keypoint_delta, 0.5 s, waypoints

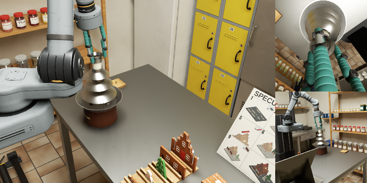R -165 539 1067, 9 99 10, 62 2 -78, 54. Base. Camera 1748, 0 56 83, 100 -1 0

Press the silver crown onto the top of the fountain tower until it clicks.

R500512500506500494494500507 B500501500
